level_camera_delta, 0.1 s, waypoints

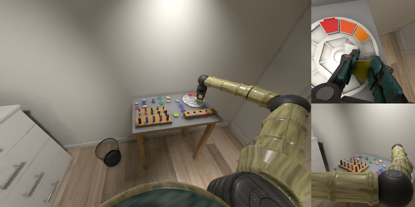R 444 593 850, 23 93 29, 91 -10 -41, 34. Camera 666, 0 62 78, 100 0 0

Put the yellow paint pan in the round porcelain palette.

R533514505500494499490
